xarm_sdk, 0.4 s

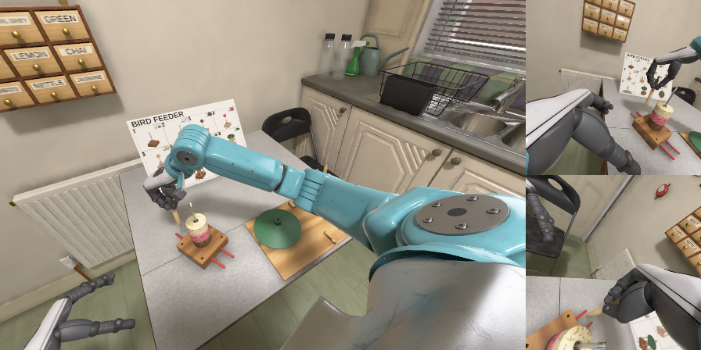R 571 -153 941, 4 -4 -100, 84 53 1, 1, tips 15 39 124, 21 52 124, 4 58 125. L 454 32 895, 0 -82 -57, -100 0 0, 96, tips 15 12 123, 21 -106 124, 4 -106 125. Base. Head -45 41. Camera 130 -59 1369, 54 -54 -65, -70 -71 0
right.set_servo_cartesian([571.2, -153.4, 940.5, 179.3, 3.0, 122.3])
right.set_gripper_position(7)
right.move_thumb(15.5, 38.8, 123.8)
right.move_index(21.1, 51.5, 124.1)
right.move_middle(3.7, 57.5, 125.3)
left.set_servo_cartesian([453.7, 32.5, 895.0, 180.0, -55.1, -89.8])
left.set_gripper_position(850)
left.move_thumb(15.1, 12.0, 123.1)
left.move_index(21.2, -105.7, 124.2)
left.move_middle(4.1, -106.2, 125.3)
base.move(0.0, 0.0, 0.0)
head.move(-44.8, 40.5)

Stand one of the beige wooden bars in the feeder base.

right.set_servo_cartesian([552.9, -135.0, 895.9, 179.0, 3.8, 120.4])
right.set_gripper_position(0)
right.move_thumb(14.0, 48.3, 120.8)
right.move_index(21.2, 49.0, 123.2)
right.move_middle(4.7, 50.5, 122.3)
left.set_servo_cartesian([453.5, 32.2, 895.3, 180.0, -55.1, -89.8])
head.move(-44.7, 40.6)
